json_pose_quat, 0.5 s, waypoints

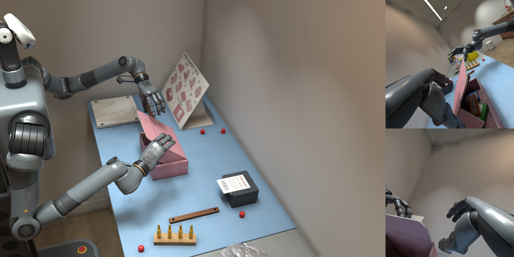R 512 -131 1075, 60 69 -40, 57 -2 82, 52, tips 17 13 124, 27 81 125, 6 81 124, -16 81 121. L 542 122 1059, 9 -41 -91, -19 89 -42, 94, tips 17 9 123, 29 -102 125, 6 -102 124, -17 -101 121. Base. Camera 173 -1274 2059, 30 74 -60, 94 -35 4
{"right": {"position": [0.512, -0.131, 1.075], "rotation": [0.071, 0.466, 0.696, 0.542], "gripper": 0.052, "thumb": [0.017, 0.013, 0.124], "index": [0.027, 0.081, 0.125], "middle": [0.006, 0.081, 0.124], "ring": [-0.016, 0.081, 0.121]}, "left": {"position": [0.542, 0.122, 1.059], "rotation": [0.024, -0.102, 0.971, -0.215], "gripper": 0.094, "thumb": [0.017, 0.009, 0.123], "index": [0.029, -0.102, 0.125], "middle": [0.006, -0.102, 0.124], "ring": [-0.017, -0.101, 0.121]}, "base": [0.000, 0.000, 0.000]}

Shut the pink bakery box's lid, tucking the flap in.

{"right": {"position": [0.478, -0.121, 1.063], "rotation": [0.124, 0.442, 0.687, 0.563], "thumb": [0.017, 0.012, 0.124]}, "left": {"position": [0.542, 0.121, 1.059], "gripper": 0.093, "thumb": [0.016, 0.008, 0.123], "index": [0.028, -0.102, 0.125]}}
